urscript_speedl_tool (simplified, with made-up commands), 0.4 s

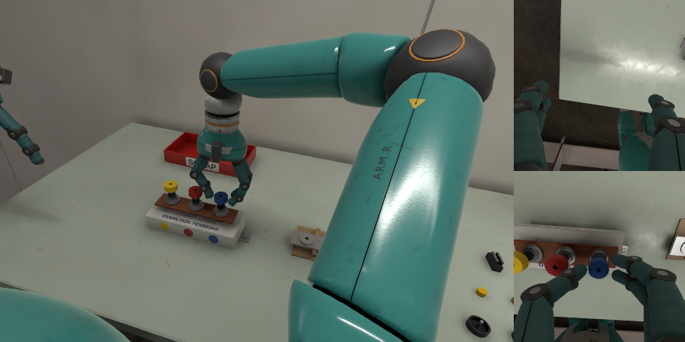R -47 376 486, -1 100 0, 99 1 -15, 32, tips 0 -25 145, 12 24 147, -12 24 147. L -451 302 480, 0 100 0, 99 0 -15, 126, tips 0 75 145, 12 -74 147, -12 -74 147. Base. Camera 482, 4 55 84, 100 -6 0

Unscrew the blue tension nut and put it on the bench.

right: speedl(in_tool([0.000, -0.002, 0.004, 0.00, 0.00, 0.03]), a=5)
right: rq_move(206)
right: set_thumb([0.000, 0.011, 0.000])
right: set_index([0.000, -0.013, 0.000])
right: set_middle([0.000, -0.013, 0.000])
left: speedl(in_tool([0.000, 0.000, 0.000, 0.00, 0.00, 0.00]), a=5)
left: rq_move(0)
left: set_thumb([0.000, 0.000, 0.000])
left: set_index([0.000, 0.000, 0.000])
left: set_middle([0.000, 0.000, 0.000])
set_base([0.000, 0.000, 0.000])
